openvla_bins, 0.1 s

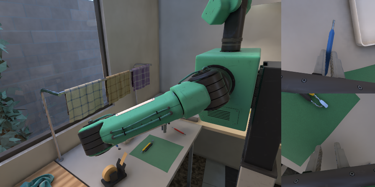R 169 265 1139, 6 94 34, -25 -31 92, 27. L -168 318 1020, -16 77 61, 83 -23 51, 11. Base. Camera 730, -5 -94 -34

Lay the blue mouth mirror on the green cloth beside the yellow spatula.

136 126 133 130 141 131 69 135 127 128 129 140 132 19 128 128 128
